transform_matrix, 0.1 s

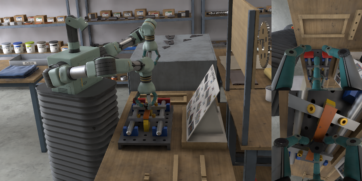R 463 20 130, 0 -1 -100, 99 16 0, 46, tips 0 -30 132, 27 15 132, -27 15 132. L 329 358 269, 0 0 -100, 64 76 0, 35, tips 0 26 147, 22 -13 147, -23 -13 147. Base. Camera 1242 -1465 867, -46 81 -35, 88 47 -7
right matrix: -0.164 0.986 0.001 0.463 0.986 0.164 -0.011 0.020 -0.011 -0.001 -1.000 0.130; gripper: 0.046; thumb: 0.000 -0.030 0.132; index: 0.027 0.015 0.132; middle: -0.027 0.015 0.132
left matrix: -0.764 0.645 -0.003 0.329 0.645 0.764 0.001 0.358 0.003 -0.001 -1.000 0.269; gripper: 0.035; thumb: 0.000 0.026 0.147; index: 0.022 -0.013 0.147; middle: -0.023 -0.013 0.147
base: 0.000 0.000 0.000

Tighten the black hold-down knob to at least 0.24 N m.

right matrix: -0.184 0.983 0.001 0.463 0.983 0.184 -0.010 0.020 -0.010 0.000 -1.000 0.131; gripper: 0.045
left matrix: -0.764 0.645 -0.003 0.329 0.645 0.764 0.002 0.358 0.004 0.000 -1.000 0.269; gripper: 0.036; index: 0.021 -0.013 0.147; middle: -0.022 -0.012 0.147
